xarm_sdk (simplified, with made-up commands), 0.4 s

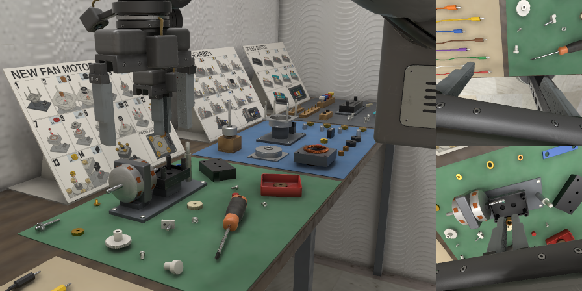R 558 21 145, 0 -1 -100, -5 -100 1, 10. L 389 292 221, 0 -1 -100, -30 -95 1, 110. Base. Camera 57 739 345, 45 -85 -26, -89 -46 -1
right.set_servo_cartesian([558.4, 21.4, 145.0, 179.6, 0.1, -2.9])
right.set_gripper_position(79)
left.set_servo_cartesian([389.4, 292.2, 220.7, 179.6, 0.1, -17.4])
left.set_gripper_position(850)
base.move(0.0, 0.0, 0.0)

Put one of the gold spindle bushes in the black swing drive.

right.set_servo_cartesian([555.9, 38.7, 82.8, 180.2, 0.0, -1.6])
right.set_gripper_position(3)
left.set_servo_cartesian([389.9, 291.5, 220.6, 179.6, 0.2, -17.4])
